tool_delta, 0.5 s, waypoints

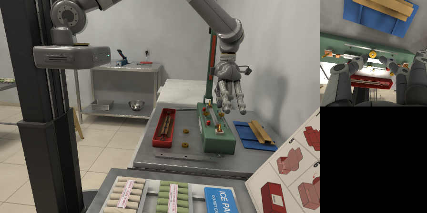R 264 243 775, 0 100 -6, 5 -6 -100, 32, tips 0 -29 175, 30 119 162, 0 26 178, -30 124 157. Base. Camera 366, 1 32 95, 100 -3 0

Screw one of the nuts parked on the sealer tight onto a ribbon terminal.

R500499522500500500501t500500500i500506494m500500500r500500500 B500500500
